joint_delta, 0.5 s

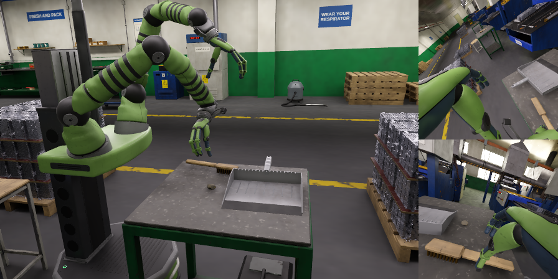R joints -22 58 17 100 119 -102 8, 533 -87 72, 20 -39 -90, -28 -90 33, 62, tips 16 2 145, 23 80 144, 6 79 144. L joints -35 18 -1 96 -46 51 53, 596 32 366, 0 0 -100, -100 0 0, 118, tips 15 27 141, 23 -110 144, 6 -110 144. Torso joints 430. Camera 890 -1231 485, -27 92 -29, 96 27 -4

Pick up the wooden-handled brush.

R501517494488495507507490t499505501i500495500m500495500
